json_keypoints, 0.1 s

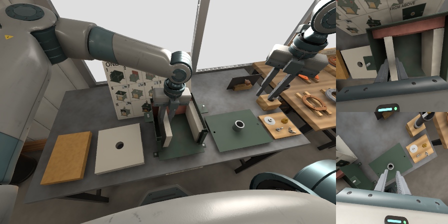R 405 -447 987, 1 1 -100, -67 -74 -1, 29. L 439 -65 869, 0 18 -98, 0 -98 -18, 24. Base. Camera 128 -18 1348, 59 -11 -80, -19 -98 0
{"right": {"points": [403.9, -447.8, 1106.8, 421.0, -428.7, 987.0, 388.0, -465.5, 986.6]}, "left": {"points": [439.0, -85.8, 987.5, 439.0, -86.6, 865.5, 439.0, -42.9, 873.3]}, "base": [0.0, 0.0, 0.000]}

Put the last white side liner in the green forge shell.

{"right": {"points": [403.5, -447.4, 1107.1, 420.6, -428.4, 987.2, 387.6, -465.2, 986.9]}, "left": {"points": [438.7, -67.7, 981.7, 438.8, -56.9, 861.7, 438.8, -36.6, 865.3]}, "base": [-0.1, 0.0, 0.000]}
